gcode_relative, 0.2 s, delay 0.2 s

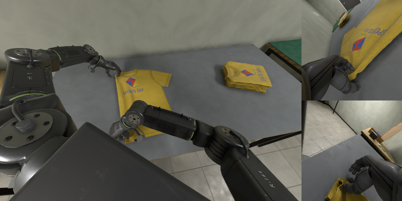R 191 239 20, 0 0 -100, -70 71 0, 35, tips 13 15 104, 18 62 105, 3 62 106, -11 63 102, -23 64 92. L 493 532 20, 5 5 -100, -70 72 0, 35, tips 12 -16 105, 18 -63 105, 4 -64 105, -11 -64 102, -23 -66 92. Base. Head 30 55. Camera 116 39 561, 49 28 -82, 50 -87 0

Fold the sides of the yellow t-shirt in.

T1 G91 G1 X-5.0 Y4.7 Z4.5 A0.0 B0.0 C0.0 S46.3
T2 G91 G1 X-4.9 Y5.0 Z4.2 A0.0 B0.0 C0.0 S45.7
